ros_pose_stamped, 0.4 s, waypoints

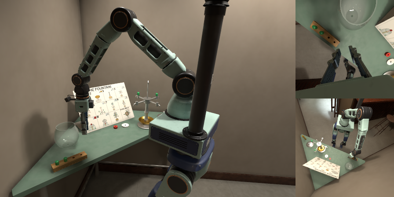R 499 172 150, 0 0 -100, 66 -75 0, 35. Base. Camera -226 707 658, 50 -80 -35, -84 -54 5
pose: {position: {x: 0.4986, y: 0.1720, z: 0.1502}, orientation: {x: 0.935, y: 0.354, z: 0.002, w: 0.002}}
gripper: {position: 0.0347}
base: {forward: 0.0000, left: 0.0000, turn_left: 0.000}

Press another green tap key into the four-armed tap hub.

pose: {position: {x: 0.4981, y: 0.3060, z: 0.0982}, orientation: {x: 0.882, y: 0.471, z: 0.004, w: 0.000}}
base: {forward: -0.0001, left: 0.0000, turn_left: 0.000}
